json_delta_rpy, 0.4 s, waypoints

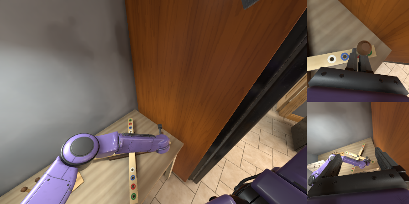R 343 -275 1607, 67 42 -61, 43 -89 -15, 94. L 485 -201 908, 52 -26 -81, -44 -90 0, 10. Base. Camera 131 -27 1564, 74 -24 -63, -31 -95 0

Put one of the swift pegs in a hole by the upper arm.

{"right": {"position": {"x": 0.3, "y": 0.5, "z": 0.0}, "rotation": {"roll": -0.2, "pitch": 0.2, "yaw": -0.5}}, "left": {"position": {"x": 0.4, "y": 0.4, "z": -1.4}, "rotation": {"roll": 0.0, "pitch": -0.1, "yaw": 0.6}, "grip": 0.33}, "base": {"forward": 0.0, "left": 0.0, "turn_left": -0.1}}
